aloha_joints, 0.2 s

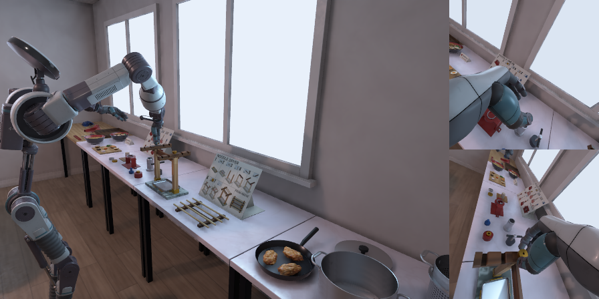R joints 135 16 -142 98 -42 14 163, 699 56 1111, 0 0 -100, 51 86 0, 17, tips 22 37 153, 34 76 154, 8 74 155. L joints 72 97 -65 129 40 -36 126, 616 430 1230, 58 -58 -58, -70 -71 0, 47, tips 21 -24 153, 30 -91 155, 6 -91 154. Torso joints 548. Base. Camera -161 -1717 1577, 62 74 -26, 77 -63 3
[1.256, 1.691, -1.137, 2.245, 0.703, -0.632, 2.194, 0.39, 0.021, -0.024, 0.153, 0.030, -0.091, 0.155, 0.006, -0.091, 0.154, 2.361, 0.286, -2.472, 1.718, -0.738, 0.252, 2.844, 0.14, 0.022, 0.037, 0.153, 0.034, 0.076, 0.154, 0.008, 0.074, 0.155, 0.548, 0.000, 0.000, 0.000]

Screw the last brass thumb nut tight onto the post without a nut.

[1.255, 1.692, -1.138, 2.244, 0.703, -0.630, 2.194, 0.39, 0.021, -0.024, 0.153, 0.030, -0.091, 0.155, 0.006, -0.091, 0.154, 2.362, 0.283, -2.473, 1.718, -0.738, 0.251, 2.845, 0.02, 0.024, 0.048, 0.151, 0.032, 0.069, 0.153, 0.008, 0.069, 0.153, 0.548, 0.000, 0.000, 0.000]
